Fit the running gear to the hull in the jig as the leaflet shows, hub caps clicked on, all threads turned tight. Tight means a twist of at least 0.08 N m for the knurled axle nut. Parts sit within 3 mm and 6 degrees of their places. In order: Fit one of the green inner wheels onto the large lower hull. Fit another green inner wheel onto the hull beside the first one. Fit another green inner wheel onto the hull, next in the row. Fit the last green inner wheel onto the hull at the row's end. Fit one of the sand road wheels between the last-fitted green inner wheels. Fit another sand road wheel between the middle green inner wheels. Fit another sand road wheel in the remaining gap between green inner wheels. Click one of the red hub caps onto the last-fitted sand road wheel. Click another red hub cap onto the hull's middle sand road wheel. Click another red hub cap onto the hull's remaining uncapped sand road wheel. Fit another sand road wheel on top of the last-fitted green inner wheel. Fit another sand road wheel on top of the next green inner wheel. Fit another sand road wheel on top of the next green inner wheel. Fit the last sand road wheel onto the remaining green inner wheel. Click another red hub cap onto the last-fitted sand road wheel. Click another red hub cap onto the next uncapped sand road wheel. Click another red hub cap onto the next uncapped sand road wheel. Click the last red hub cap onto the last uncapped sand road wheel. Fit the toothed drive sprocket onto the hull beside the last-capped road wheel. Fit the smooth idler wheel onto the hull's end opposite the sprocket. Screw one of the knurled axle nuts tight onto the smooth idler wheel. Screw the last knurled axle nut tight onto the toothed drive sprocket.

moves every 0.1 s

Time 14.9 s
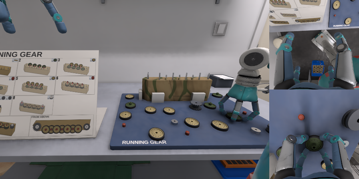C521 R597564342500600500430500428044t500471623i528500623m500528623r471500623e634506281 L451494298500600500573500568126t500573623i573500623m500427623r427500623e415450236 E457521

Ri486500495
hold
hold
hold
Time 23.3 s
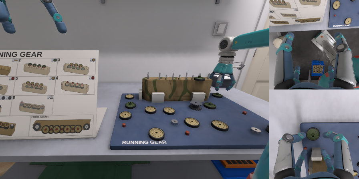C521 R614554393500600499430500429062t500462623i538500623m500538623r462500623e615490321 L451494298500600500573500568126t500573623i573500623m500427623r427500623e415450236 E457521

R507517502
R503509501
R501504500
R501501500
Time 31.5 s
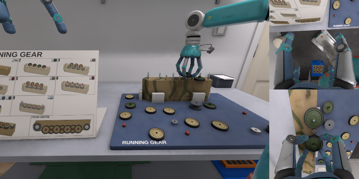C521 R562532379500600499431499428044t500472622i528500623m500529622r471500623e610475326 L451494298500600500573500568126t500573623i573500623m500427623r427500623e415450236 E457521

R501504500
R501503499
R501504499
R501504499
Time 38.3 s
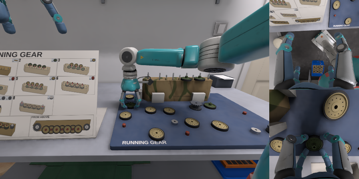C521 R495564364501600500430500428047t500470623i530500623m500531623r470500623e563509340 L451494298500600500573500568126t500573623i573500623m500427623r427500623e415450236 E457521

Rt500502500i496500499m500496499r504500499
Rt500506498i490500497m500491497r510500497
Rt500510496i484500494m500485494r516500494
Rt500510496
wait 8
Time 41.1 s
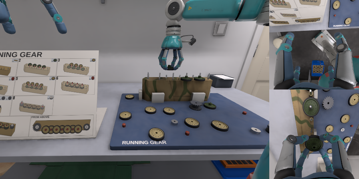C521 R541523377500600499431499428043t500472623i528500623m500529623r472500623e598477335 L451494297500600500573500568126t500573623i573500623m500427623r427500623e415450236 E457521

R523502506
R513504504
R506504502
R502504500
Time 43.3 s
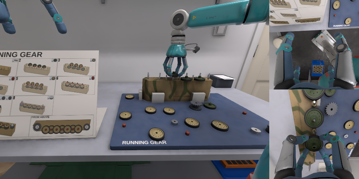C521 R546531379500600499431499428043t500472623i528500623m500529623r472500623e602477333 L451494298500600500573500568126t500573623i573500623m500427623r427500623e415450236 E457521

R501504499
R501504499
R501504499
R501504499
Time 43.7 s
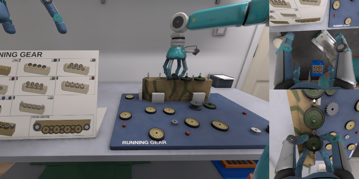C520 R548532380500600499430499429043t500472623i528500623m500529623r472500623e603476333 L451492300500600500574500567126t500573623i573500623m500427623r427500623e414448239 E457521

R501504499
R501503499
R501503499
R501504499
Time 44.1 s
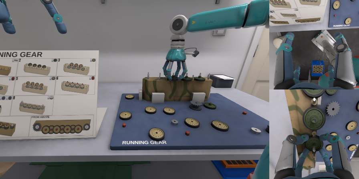C520 R548534380500600499430499429043t500472623i528500623m500529623r471500623e603476333 L451492300500600500574500567126t500573623i573500623m500427623r427500623e414448239 E457521

R501504499
hold
R501499499
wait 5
R501498499i487499496m500487496r514499496
Rt500504499i494500499m500494499r506500499
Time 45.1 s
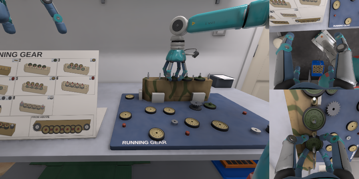C521 R546536379500600499431499428043t500472623i528500623m500529623r471500623e602479333 L451494298500600500573500568126t500573623i573500623m500427623r427500623e415450236 E457521

Rt500499500i501500500m500501500r499500500
R500497499t500498500i502500500m500502500r499500500
R500493499t500497500i503500500m500503500r498500500
R501487499500499500500t500496500i504500500m500503500r497500500
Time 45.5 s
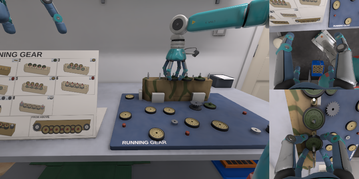C520 R548533380500600499430499429049t500469623i531500623m500532623r469500623e603476333 L451492300500600500574500567126t500573623i573500623m500427623r427500623e414448239 E457521

R504476498500497500500t500493500i507500500m500506500r492500500
R510469496500496500500i506500500m500506500
R525474491501495500500t500496500i505500500r495500500
R540484485501494500500r498500500
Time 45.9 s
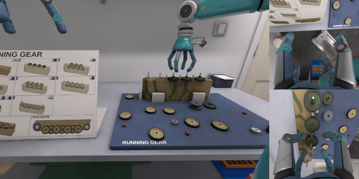C520 R556523377500600500435500424061t500463623i537500623m500537623r462500623e607467329 L451492300500600500574500567126t500573623i573500623m500427623r427500623e414448239 E457521

R547491482500494500500
R547496481500495500500
R547503482501495500500e492443469
R546510483501495500500
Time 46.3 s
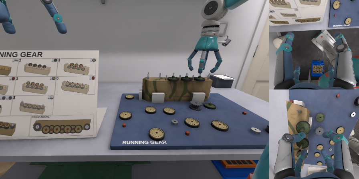C521 R574525368500600500442500418062t500462623i538500623m500538623r462500623e607440314 L451494298500600500573500568126t500573623i573500623m500427623r427500623e415450236 E457521

R542522485500495500500
R536532487500495499500
R522541491500496499500
R509547496
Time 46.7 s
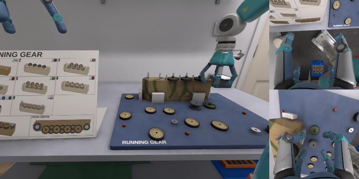C521 R586541364501600500448500415062t500462623i538500623m500538623r462500623e608439312 L451494298500600500573500568126t500573623i573500623m500427623r427500623e415450236 E457521

R503545499
R501538500
R500528499
R500519499
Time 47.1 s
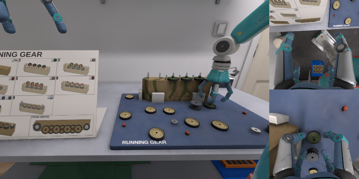C521 R587556363501600500448500415062t500462623i538500623m500538623r462500623e610450318 L451494297500600500573500568126t500573623i573500623m500427623r427500623e415450236 E457521

R500510500
R500505500
hold
hold
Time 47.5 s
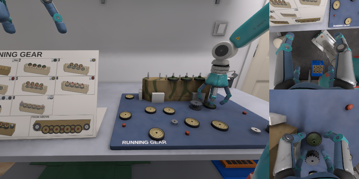C521 R587559364501600500448500415062t500462623i538500623m500538623r462500623e611453319 L451494298500600500573500568126t500573623i573500623m500427623r427500623e415450236 E457521

hold
R501500499
R501502499
R501503500
R501504500
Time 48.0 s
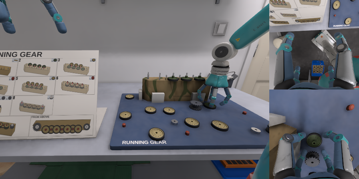C521 R587560364501600500448500415062t500462623i538500623m500538623r462500623e611454320 L451494298500600500573500568126t500573623i573500623m500427623r427500623e415450236 E457521

R500504499
R500504499
R500503500
R500503500
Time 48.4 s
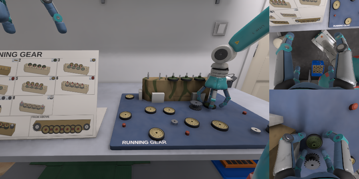C521 R587562364501600500448500415062t500462623i538500623m500538623r462500623e611456320 L451494298500600500573500568126t500573623i573500623m500427623r427500623e415450236 E457521

R500504499
R501504499499500500500
R501504499
R500504500
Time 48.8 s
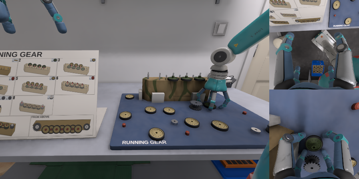C521 R587564364501600499448500415062t500462623i538500623m500538623r462500623e612458321 L451494297500600500573500568126t500573623i573500623m500427623r427500623e415450236 E457521

R500499499
hold
R501499500
hold
hold
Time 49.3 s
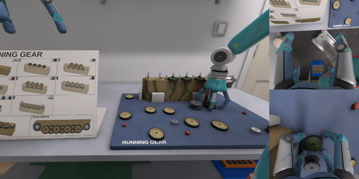C521 R587564363501600499448500415062t500462623i538500623m500538623r462500623e612458321 L451494298500600500573500568126t500573623i573500623m500427623r427500623e415450236 E457521

hold
Rt500501500i498500500m500498500r502500500
R500499500t500504500i495500500m500495500r505500500
R500498500
Rt500505500i495500500m500495500r505500500
Rt500504500i495500500m500495500r505500500
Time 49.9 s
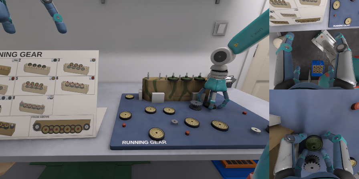C521 R587564364501600499448500415054t500466623i534500623m500533623r466500623e611458321 L451494298500600500573500568126t500573623i573500623m500427623r427500623e415450236 E457521

Rt500504500i495500500m500495500r505500500
Rt500504500i495500500m500495500r505500500
Rt500502500i495500500m500498500r506500500
Rt500502499i495500498m500495498r505500498
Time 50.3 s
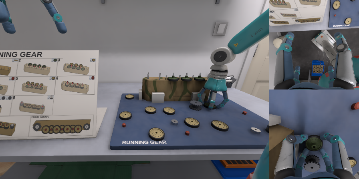C521 R587564364501600499448500415047t500469623i530500624m500530624r470500624e611458321 L451494298500600500573500568126t500573623i573500623m500427623r427500623e415450236 E457521

Rt500507498i490500496m500489496r511500496
Rt500511496i484500494m500484494r516500494
Ri485500495m500485495
hold
Rt500509497
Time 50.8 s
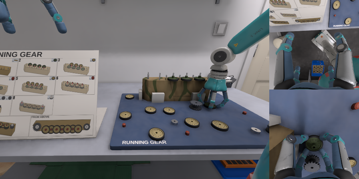C521 R587564364501600499448500415045t500471623i529500623m500529623r471500623e611458321 L451494298500600500573500568126t500573623i573500623m500427623r427500623e415450236 E457521

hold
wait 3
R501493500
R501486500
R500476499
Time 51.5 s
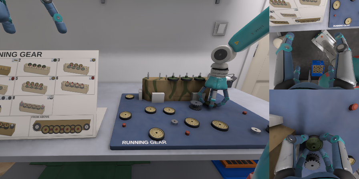C520 R588560364501600499446500416045t500471623i529500623m500529623r471500623e612454320 L451492300500600500574500567126t500573623i573500623m500427623r427500623e414448239 E457521

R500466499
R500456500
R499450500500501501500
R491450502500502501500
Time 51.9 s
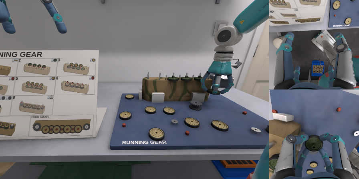C521 R586544364500600499447500415039t500473622i526500622m500526622r474500622e608442314 L451494298500600500573500568126t500573623i573500623m500427623r427500623e415450236 E457521

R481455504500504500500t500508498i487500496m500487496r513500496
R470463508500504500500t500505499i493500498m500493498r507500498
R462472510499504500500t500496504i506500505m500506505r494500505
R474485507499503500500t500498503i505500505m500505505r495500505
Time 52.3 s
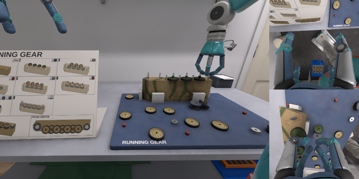C521 R574528367501600499443500418020t500480621i514500619m500514619r485500619e606438313 L451494298500600500573500568126t500573623i573500623m500427623r427500623e415450236 E457521

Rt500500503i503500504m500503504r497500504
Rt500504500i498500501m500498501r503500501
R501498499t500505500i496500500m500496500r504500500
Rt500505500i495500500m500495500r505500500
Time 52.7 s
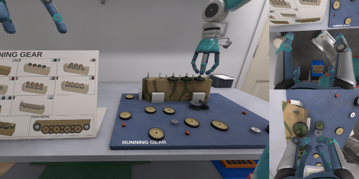C521 R572527368501600499442500419021t500482623i517500623m500516623r483500623e606439314 L451494298500600500573500568126t500573623i573500623m500427623r427500623e415450236 E457521

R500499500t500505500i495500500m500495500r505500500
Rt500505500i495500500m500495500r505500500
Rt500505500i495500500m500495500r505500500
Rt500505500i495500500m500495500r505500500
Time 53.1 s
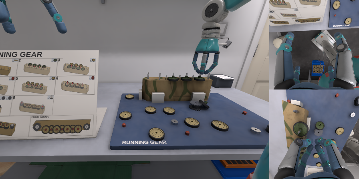C521 R572527368501600499442500419010t500488623i511500623m500511623r489500623e606439314 L451494298500600500573500568126t500573623i573500623m500427623r427500623e415450236 E457521

Rt500505500i495500500m500495500r506500500
Rt500505500i494500500m500495500r506500500
R504500497500500502500t500492500i508500500m500509500r491500500
R510504492499501505500t500486500i515500499m500514499r485500499
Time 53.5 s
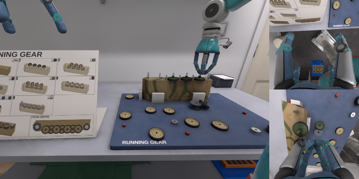C521 R573527367500600499442499419006t500490624i509500624m500509624r491500624e606439313 L451494298500600500573500568126t500573623i573500623m500427623r427500623e415450236 E457521

R516508489499502509500i514500499
R520512488499502513500m500509500
R522516490499502516500
R521519493499503517500
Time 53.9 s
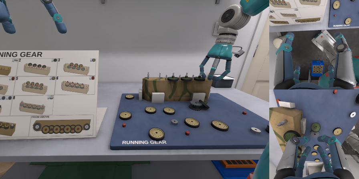C521 R580533363481598497441486421031t500478624i522500623m500522623r478500623e609437309 L451494297500600500573500568126t500573623i573500623m500427623r427500623e415450236 E457521

R519522495498503517500
R516524495498502518500
R512525496498502518500
R509525498498502517500
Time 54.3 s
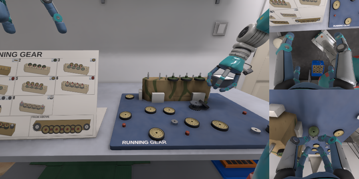C521 R586543361455589495444467424032t500478624i523500623m500523623r477500623e613445311 L451494297500600500573500568126t500573623i573500623m500427623r427500623e415450236 E457521

R505524499499502515500
R501522499499502513500
R498518499499502511500
R496514499500501507500
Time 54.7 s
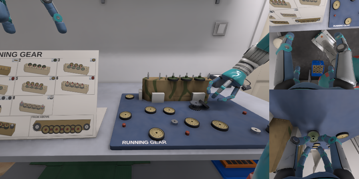C521 R586552361439579495449455426032t500478624i523500623m500523623r477500623e614455317 L451494298500600500573500568126t500573623i573500623m500427623r427500623e415450236 E457521

R495510499500501504500
R496506499
R498502499
hold
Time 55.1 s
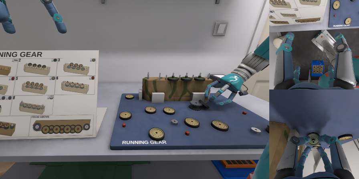C521 R584556361434575496451452427032t500478624i523500623m500523623r477500623e613458319 L451494298500600500573500568126t500573623i573500623m500427623r427500623e415450236 E457521

hold
R500499500
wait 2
R495500500500499501500
R490502501499499503500
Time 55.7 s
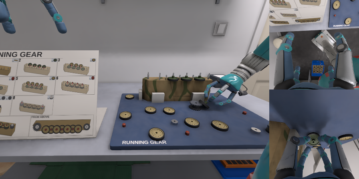C521 R584556361434575495451452427032t500478624i523500623m500523623r477500623e613458319 L451494298500600500573500568126t500573623i573500623m500427623r427500623e415450236 E457521

R491504501
R494505500
R496503499
R497502498
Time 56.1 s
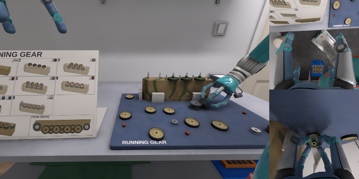C521 R580558361432573494452451427032t500478624i523500623m500523623r477500623e613461320 L451494297500600500573500568126t500573623i573500623m500427623r427500623e415450236 E457521

R498501499
hold
R500500500
hold
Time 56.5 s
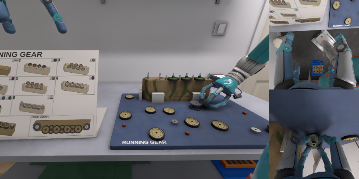C521 R579559361432573494452451427032t500478624i523500623m500523623r477500623e613461321 L451494298500600500573500568126t500573623i573500623m500427623r427500623e415450236 E457521

hold
R500499499
hold
Rt500499499
Rt500506500i495500500m500495500r506500500
Rt500505500
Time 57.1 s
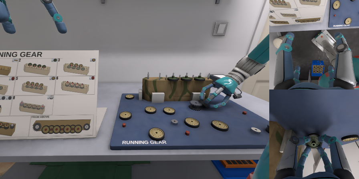C521 R579559361432573494452451427031t500478623i522500623m500523623r477500623e613461321 L451494298500600500573500568126t500573623i573500623m500427623r427500623e415450236 E457521

R501499500t500505500i495500500m500494500r506500500
Rt500506500i495500500m500494500r506500500
R500499500i495500500m500494500r506500500
Rt500505500i495500500m500494500r506500500
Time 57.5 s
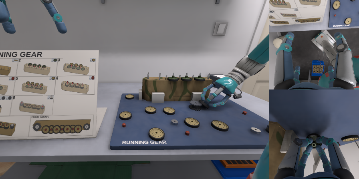C521 R579559361432573494452451427017t500485623i516500623m500516624r484500624e613461321 L451494298500600500573500568126t500573623i573500623m500427623r427500623e415450236 E457521

Rt500506500i494500500m500494500r506500500
Ri494500500m500494500r506500500
Rt500500499i494500499m500498499
Rt500504497i494500496m500492496r507500496
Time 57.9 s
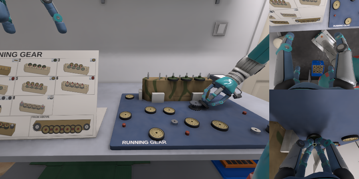C521 R579559361432573494452451427009t500489624i512500625m500512625r490500625e613461321 L451494297500600500573500568126t500573623i573500623m500427623r427500623e415450236 E457521

Rt500509495i489500493m500487492r512500492
Rt500512494i484500490m500483490r516500489
Rr515500491
Rr514500492
